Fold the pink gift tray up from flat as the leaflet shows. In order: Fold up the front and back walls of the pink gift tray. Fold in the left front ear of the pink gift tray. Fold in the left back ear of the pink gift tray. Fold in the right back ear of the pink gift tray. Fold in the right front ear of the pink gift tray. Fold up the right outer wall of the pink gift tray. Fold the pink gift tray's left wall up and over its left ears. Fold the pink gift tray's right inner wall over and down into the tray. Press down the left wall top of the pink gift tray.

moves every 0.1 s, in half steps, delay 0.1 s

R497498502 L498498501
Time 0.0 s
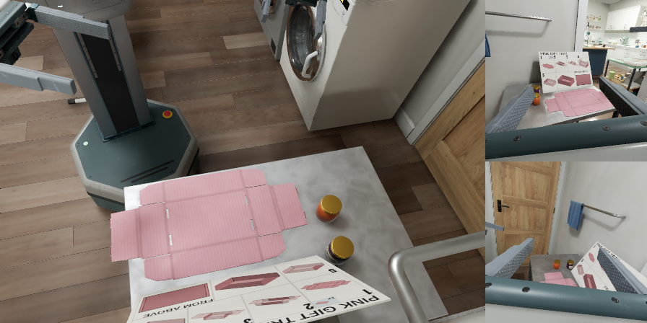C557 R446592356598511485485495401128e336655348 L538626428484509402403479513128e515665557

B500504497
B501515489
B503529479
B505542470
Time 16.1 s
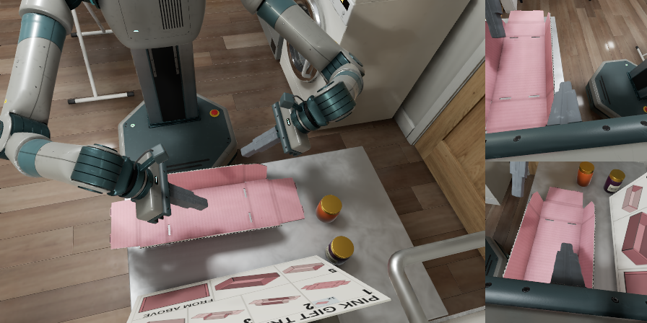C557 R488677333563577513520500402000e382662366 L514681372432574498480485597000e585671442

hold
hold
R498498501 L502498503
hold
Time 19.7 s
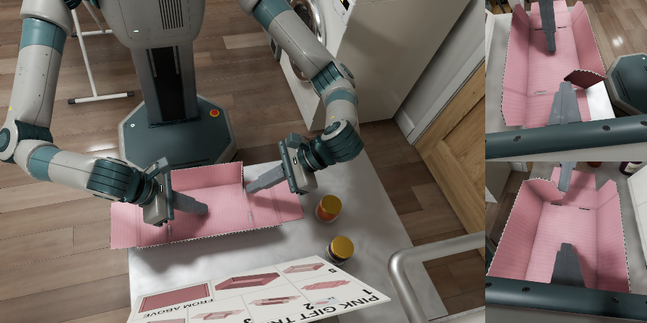C557 R487696338564576511518499402000e376676371 L518689349433574494482492598000e576671430

L595462409481500496500
L575476387479500495500
L550496368477500494500
L529514363474498494500
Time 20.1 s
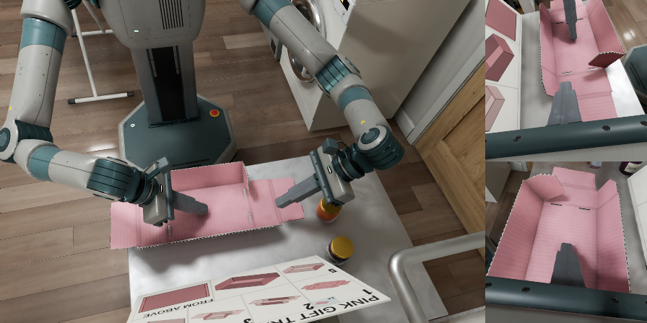C557 R487696338564576511518499402000e376676371 L533683334434574486483503598000e576662425

L500540402478498493500
L478560454
L468556513e499560523
L468538549e523564547
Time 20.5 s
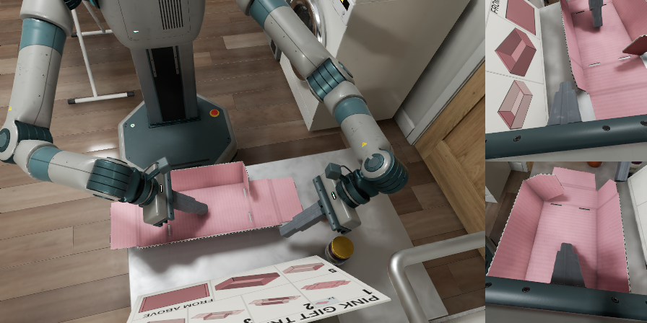C557 R487696338564576511518499402000e376676371 L534689320436574479482513598000e569658417

L467520569e534560559
L460510576e535552561
L449506570
L437506561
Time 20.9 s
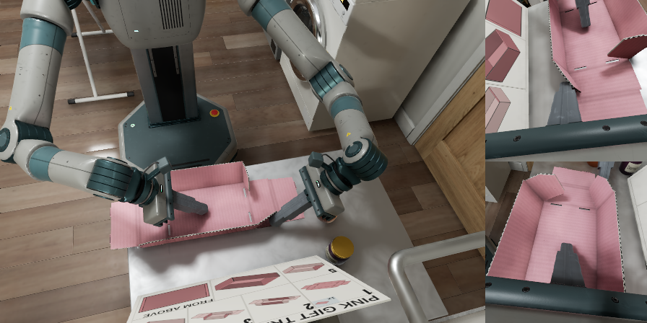C557 R487696338564576511518499402000e376675371 L528693330437574477482515597000e573668425

L427506539
L423506519
L423506498
L429506479
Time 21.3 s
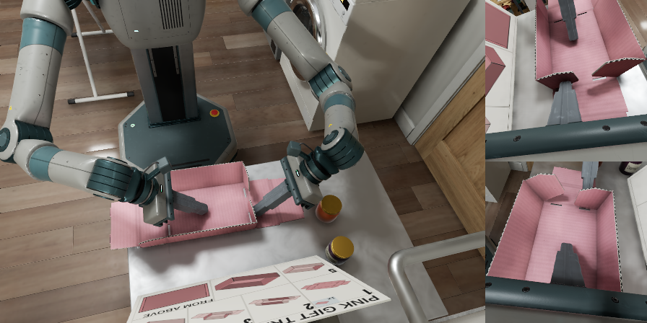C557 R487696338564576511518499402000e376675371 L517694336437574477482514597000e575673430

L444506461
L461504451
L477502460
hold
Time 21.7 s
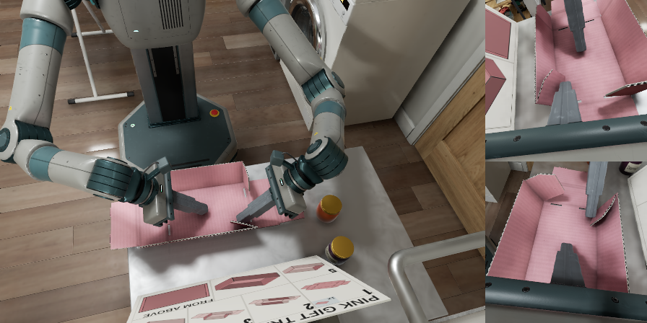C557 R487696338564576511518499402000e376675371 L509695330436574478482514597000e569673424

hold
hold
L499500498498500501500
hold
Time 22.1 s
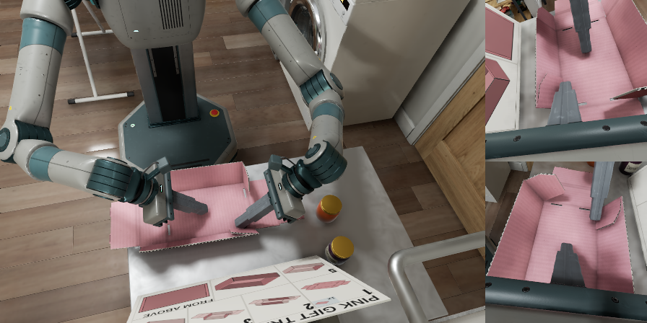C557 R487696338564576511518499402000e376675371 L508695328436574478482514597000e567672422

hold
L497500499
hold
hold
L504492509500500500500
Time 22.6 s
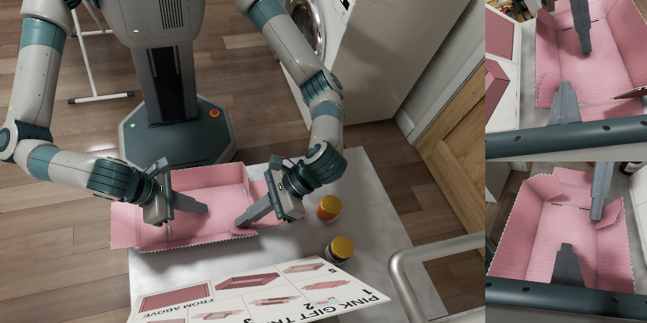C557 R487696338564576511518499402000e376675371 L508695328436574478482514597000e567672422

L520472535506500501500
L533444555514500503500
L538412559522500504500
R493498500 L524398545522500504500
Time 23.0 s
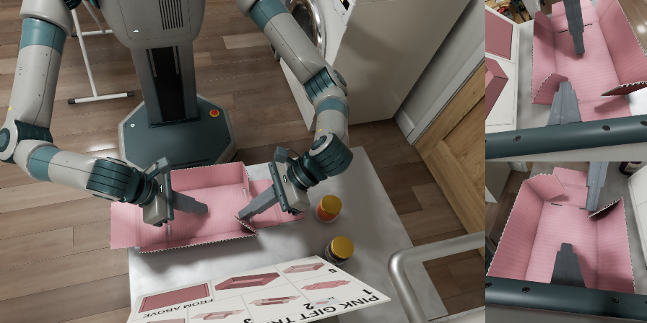C557 R487696338564576511518499402000e376675371 L511690333436574481482510598000e570671424

R481462494 L498410526517500503500
R464426483 L471436515
R451396471 L454464515504502499500e480492478
R440394459 L446482520
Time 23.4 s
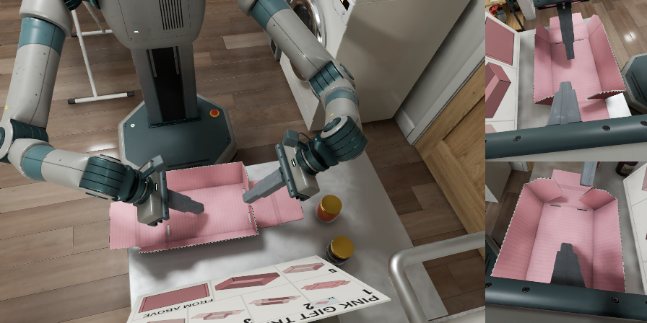C557 R484690336563577511518500402000e375673370 L511677337434574487481501598000e572664422

R432408445 L444498524502500496500
R428428431496500498500 L442506525
R428460414492500496500 L441510527501500494500
R425486399487500495500 L448508524
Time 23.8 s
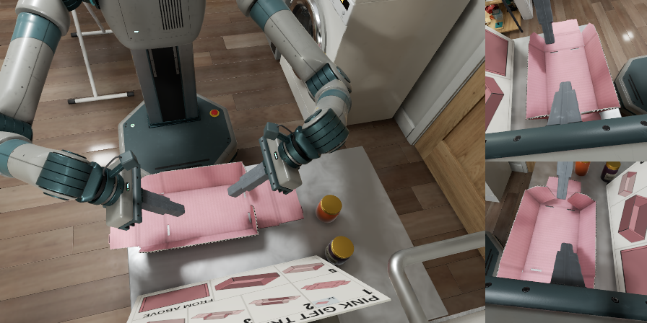C557 R474677327563577511518499402000e371663367 L502677341436576488482500598000e570665420

R426502390483500493500 L464504518
R431516390483500493500
R439530391484502494500
R451534405
